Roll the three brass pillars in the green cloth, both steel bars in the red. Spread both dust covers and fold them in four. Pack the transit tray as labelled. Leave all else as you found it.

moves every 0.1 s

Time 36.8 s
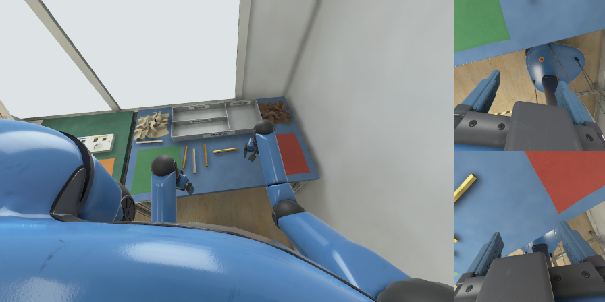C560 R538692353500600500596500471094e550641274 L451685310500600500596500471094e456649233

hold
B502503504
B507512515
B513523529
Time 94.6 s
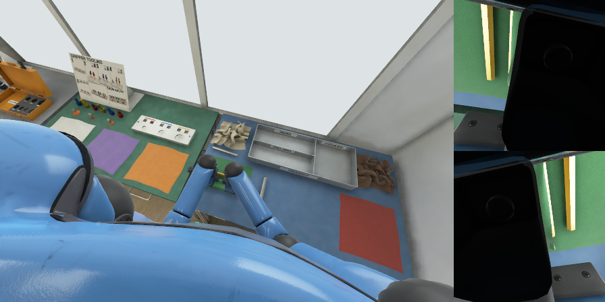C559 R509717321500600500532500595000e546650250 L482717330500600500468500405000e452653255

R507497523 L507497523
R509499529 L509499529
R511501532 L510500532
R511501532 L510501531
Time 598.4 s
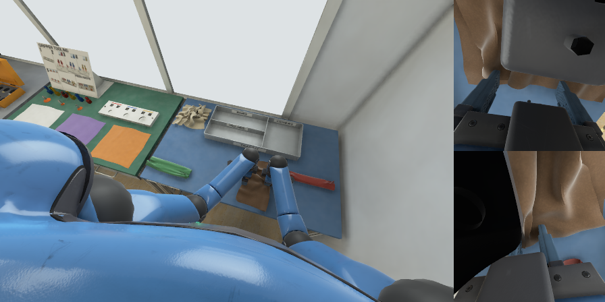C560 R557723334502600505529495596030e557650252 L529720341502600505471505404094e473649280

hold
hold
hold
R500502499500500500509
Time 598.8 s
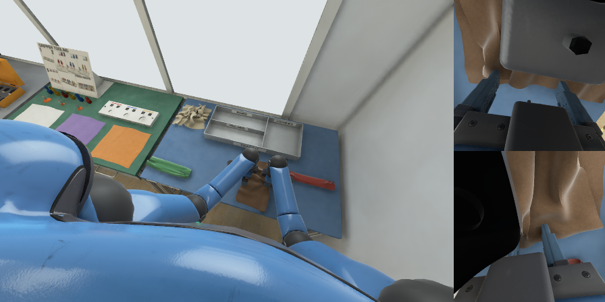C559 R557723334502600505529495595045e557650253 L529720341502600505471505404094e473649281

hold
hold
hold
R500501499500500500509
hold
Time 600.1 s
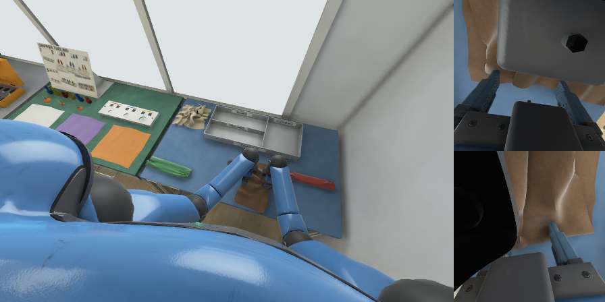C559 R557723334502600504529495595062e557650253 L529720341502600505471505404094e473649281

hold
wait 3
R500500498 L500499501
R500497498 L501497502500500500491
R500493499 L501494503
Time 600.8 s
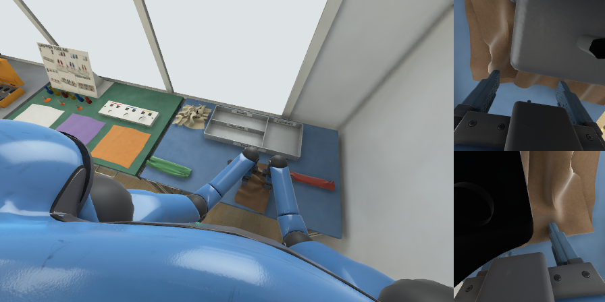C560 R557722333502600504529495595062e557650252 L529719341502600505471505404094e473649281

R499489498 L502493504500500500482
R496489496 L503494505
R493491493500500500492 L503495507500500501482
R489494490 L505497509
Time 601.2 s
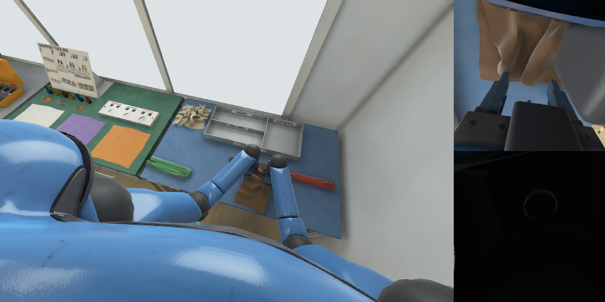C560 R555718331502600505529495595062e557651250 L530717344502600505471505404064e475648283

R485498487500500500486 L507498511500500500489
R483500486 L507500511
R482500485500500500483 L507500512500500500489
R482501484 L507500511
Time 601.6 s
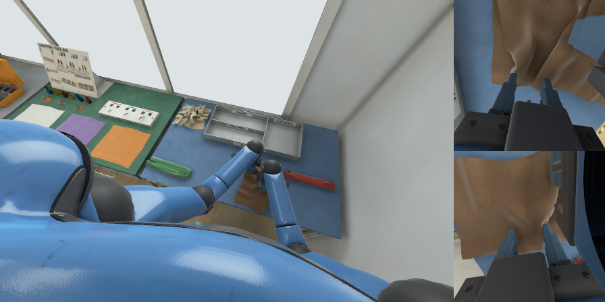C560 R548718325502600505529495595043e556652244 L534717349502600504471505404041e479646288

R482501484500500500494 L507499511500500500488
R482500485 L507500512
R482500484500500501492 L507500512501500499489
R483501485 L507500511
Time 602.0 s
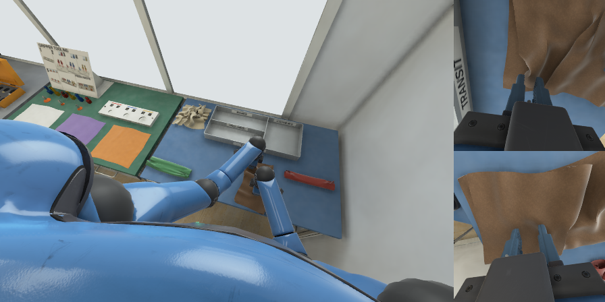C560 R540718318502600505530495595029e556653238 L537717354502600505471505404018e483643292

R484502486 L507501510500500500496
R487503489 L505503508
R490505493 L504505506
R494507497 L502508503
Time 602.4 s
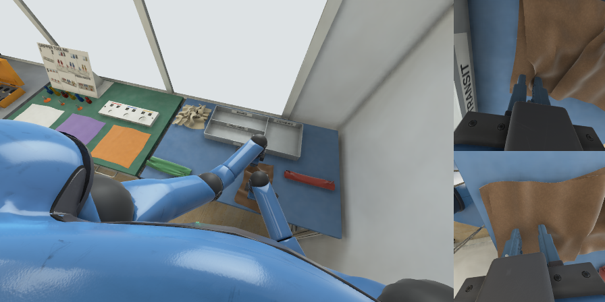C560 R534720314502600505529495595029e556653235 L539719358502600504471505404014e486639297

R497508499 L501509501
R498508500 L499510500
R498507500 L500509500
R499506500 L500506500
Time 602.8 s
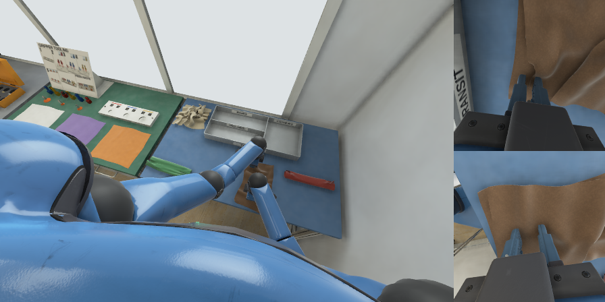C560 R534724314502600505529495595029e556653235 L539723358502600505471505404014e488638298

R499503501 L500504500
hold
R500501500
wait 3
L500501500
R500502500
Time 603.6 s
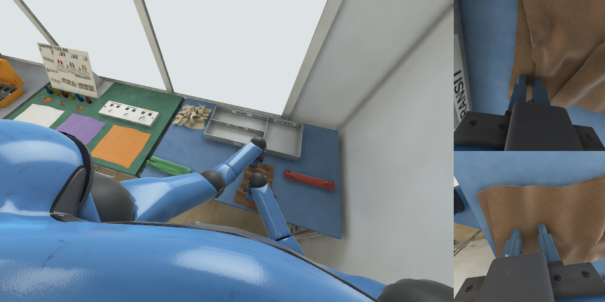C559 R534724314501600505529495595029e555653236 L539724358502600505471505404014e488638299

L500501500
hold
R500501500
hold
R500502500
hold
L500502500
hold
R500501499 L500501501
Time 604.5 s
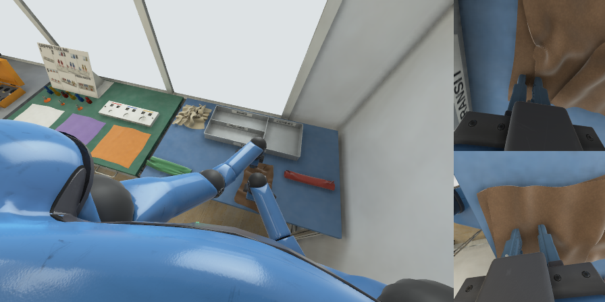C559 R534724314501600505529495595029e555653236 L539724358502600505471505404014e488638299

L501501503
R499502498 L501501505
R499502497 L502501507
R499502496 L502501508
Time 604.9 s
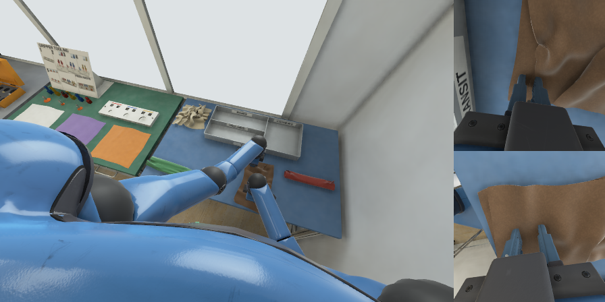C559 R533724313501600505530495595029e556653235 L540724360502600504471505404014e490636301

R500503496 L502501508
R500503496 L502500508
R499502496 L502501508
R499502496 L502501508
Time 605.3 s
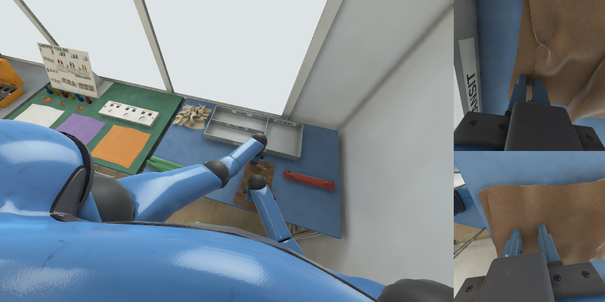C559 R533724312501600505529495595029e556653234 L541724364502600504471505404014e492632305

R500502496 L502500507
R500503496 L502501507
R499502496 L502501508
R499502496 L502500508
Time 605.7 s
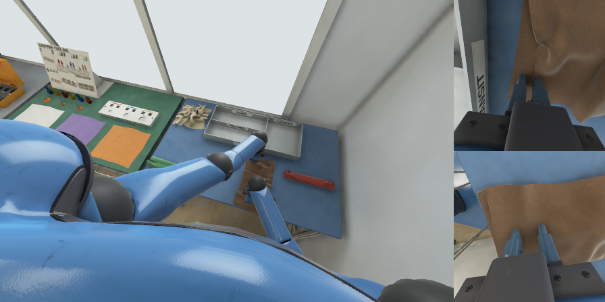C559 R532724311501600505529495595029e556653233 L541724367502600504471505404014e495627310

R500502497 L502501507
R500502497 L502501505
L501501503
hold
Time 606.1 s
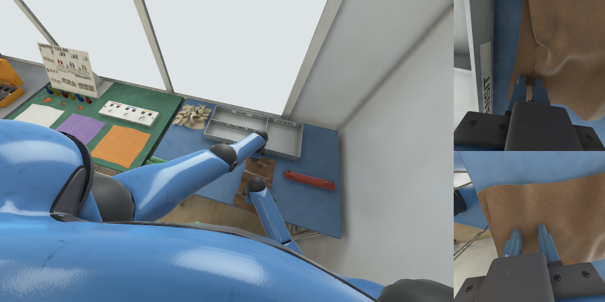C559 R532724310501600505529495595029e556653232 L542724368502600504471505404014e498621314

hold
hold
hold
R501501499 L500499500
R501499499 L499497499
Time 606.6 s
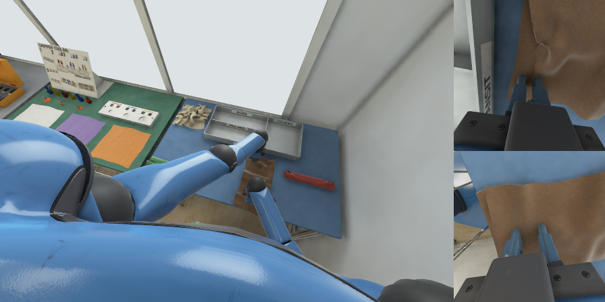C559 R532724310501600505529495595029e556653232 L542723368502600504471505404014e498622314

R501495499 L499494498
R502491499 L499491497
R503487499 L498488495
R504486500 L496487493500500500504
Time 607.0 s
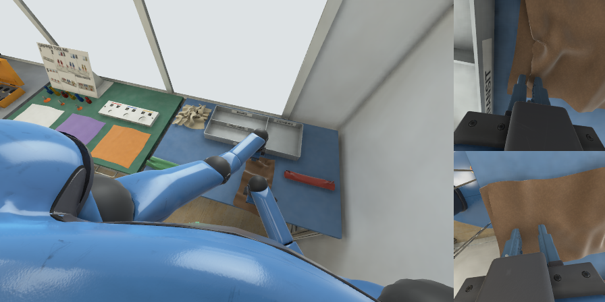C560 R533720309501600505529495595029e557653231 L541719367502600505471505404014e493630307

R507488502 L495488492
R512489504500500499510 L494490490500500500513
R517491506 L493492488
R520493508500500500517 L491493486500500500521
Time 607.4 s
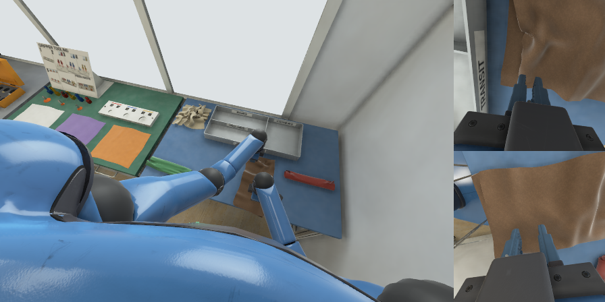C560 R539715311502600505529495595030e557653231 L538715362502600505471505404014e488637300

R522494509 L490494484
R522493510500500500516 L490494484500500500529
R522494511 L490495484
R521495511500500499504 L491496483500500500527
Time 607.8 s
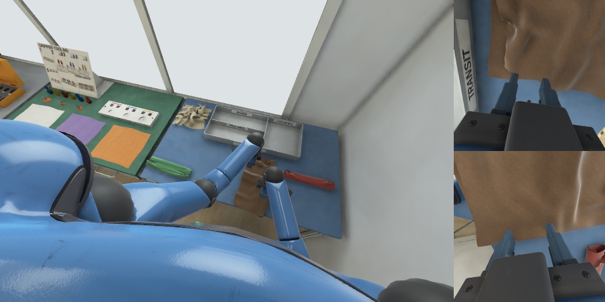C559 R549713316501600505529495595057e557653233 L534712355502600505471506404045e481643292

R518497513 L492498482
R515499517500500500506 L493499481499500500507
R512501519 L494501479
R510502520 L496502479500500501507
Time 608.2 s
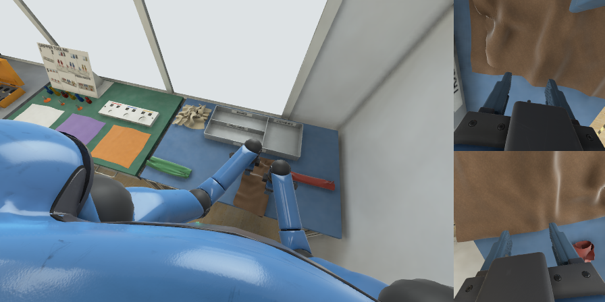C560 R555713324501600505529495596063e557653240 L531712346502600505472505404063e476647285

R507502519 L496503480
R506501516 L497502484500500500500
R504501511 L498501489
R502500507 L499501492
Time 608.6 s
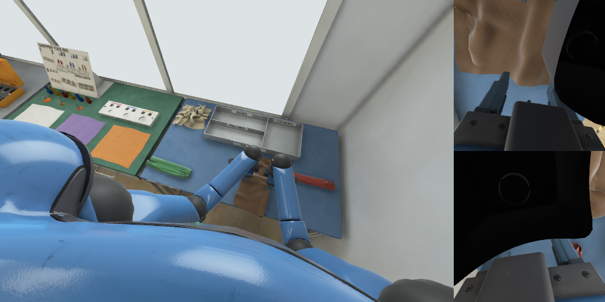C560 R557713330501600505529495596063e557652247 L530713340502600505471505404064e473649280

R501500503
hold
hold
R500502500 L499502500
R499504499500500500507 L499504499500500500506
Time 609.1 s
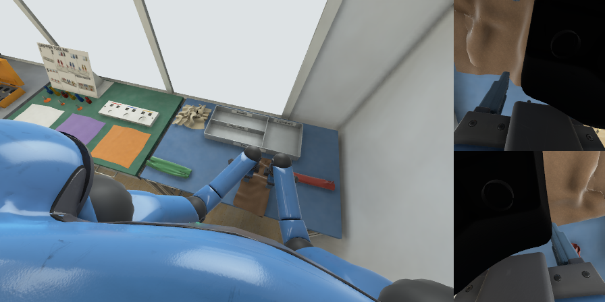C560 R558714330502600505529495595063e557651248 L530713339502600505471505404064e473650279

R497507498 L498508498
R496510497 L497510498
R496512498 L497511498
R497512498 L498512498
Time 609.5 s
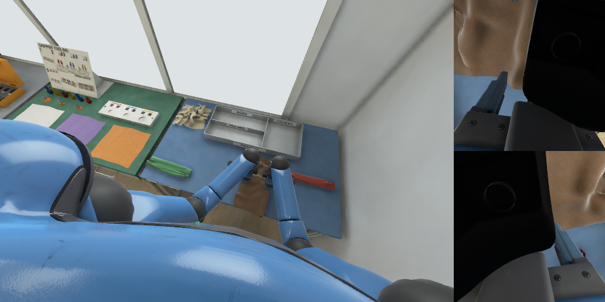C560 R556718330502600505529495595070e557652247 L529718339502600505471505404070e472650279

R499511499 L498511498
R500509499 L499510499
R500508500 L500508500
R500507500 L501507500
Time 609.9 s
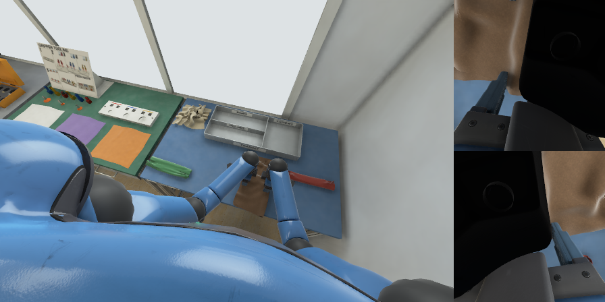C560 R556722329502600505529495596070e557652248 L528722338502600505471505404070e472650279

R500505500 L500506500
R500503500
L500501500
R499501500500500500497
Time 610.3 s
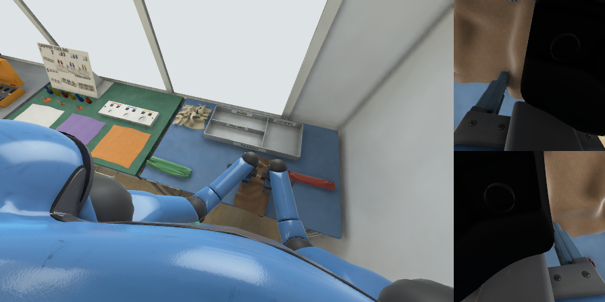C559 R556724329501600505529495596070e557651248 L528724338502600505471505404070e473650279

R500501500500500500490
R500501500500500500490
R500501500500500500490
R500501500500500500509
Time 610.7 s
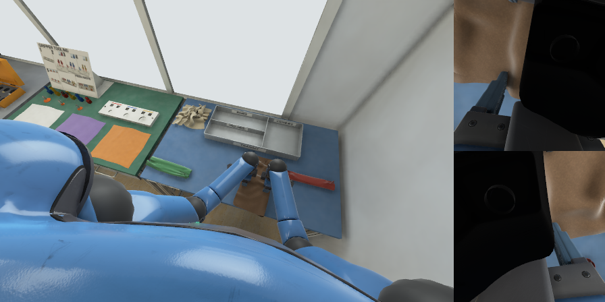C559 R556724329501600504529496596061e557651248 L528724338502600505471505404070e473650279

hold
hold
hold
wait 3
R500502500 L500502500
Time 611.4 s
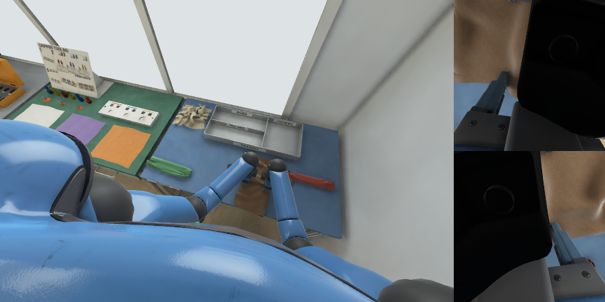C559 R556724330501600504529496596069e557651248 L528724338502600505471505404070e473650279

R500503500 L500503500
hold
R500504500
hold
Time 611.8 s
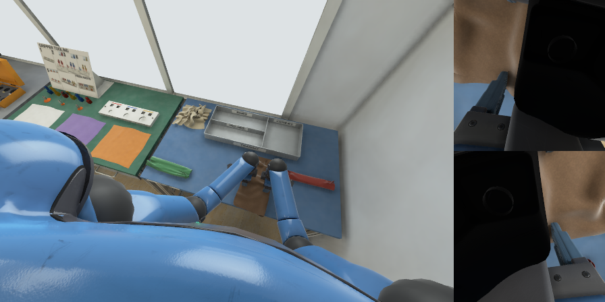C559 R556724330501600504529496596069e557651249 L529724338502600504471505404070e473650280

hold
hold
R500503500501500499493 L500503500500500500493
hold
hold
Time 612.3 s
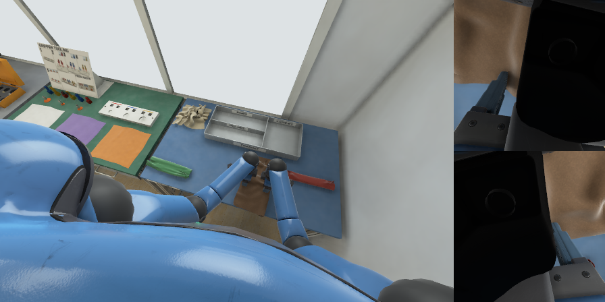C559 R556724330502600504529496596069e557651249 L529724338501600504471504404068e473649280

L500503501501500499500
hold
hold
R501504500501500500493 L500503501501500500493
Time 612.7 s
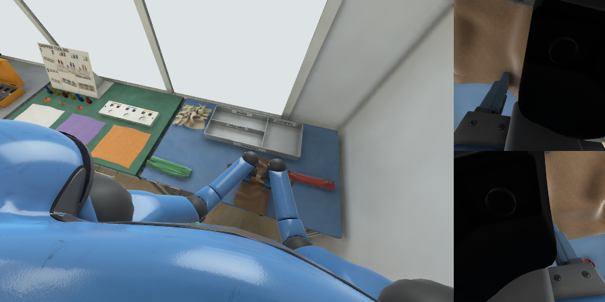C559 R556724330502600504529496596062e557651249 L529724339502600504471504404063e473649280

hold
L500503501501500500497
L500504501501500500490
R501503501501500500493 L500503501501500499495
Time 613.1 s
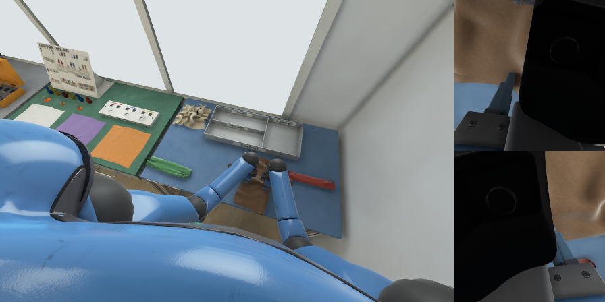C559 R556724330501600504529496596056e557651249 L529724338501600504471504404047e473649280

hold
R501504501
hold
R500504501501500499493 L500503501500500500495
